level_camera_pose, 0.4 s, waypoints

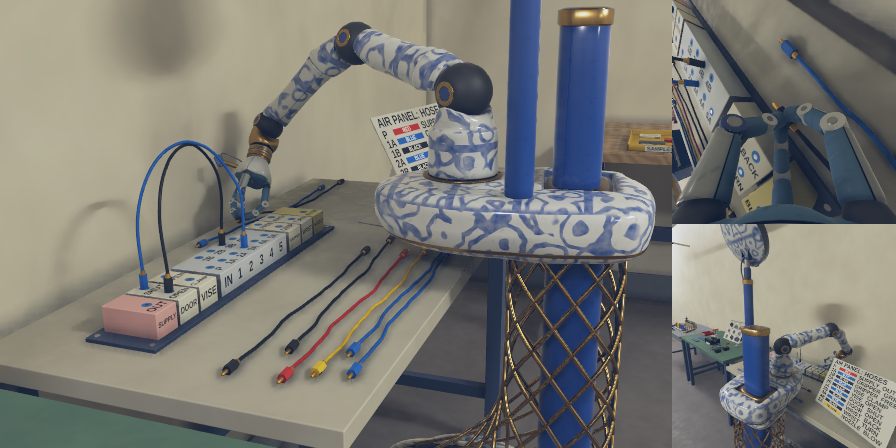R -236 473 1760, -23 73 -64, 18 68 71, 3, tips 0 -5 141, 11 2 144, -11 2 144. Base. Camera 530, -1 27 96, 100 3 0
R441618690477573436518568571003t500500500i500500500m500500500 B500500500

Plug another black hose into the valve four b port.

R440608685469576443481554582007t500511493i475490483m523491484
